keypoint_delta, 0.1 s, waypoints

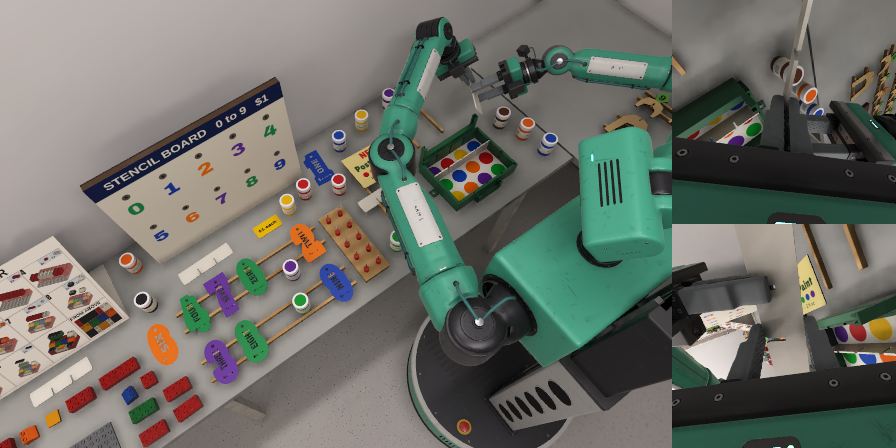R 324 1039 910, -89 44 -8, 44 90 3, 39. L 305 1030 952, 57 82 4, 82 -57 7, 2. Base. Camera 1221, -6 89 45, 100 7 0

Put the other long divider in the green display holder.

R500499499494491502506514502 L501499499496503502503498503 B500500500
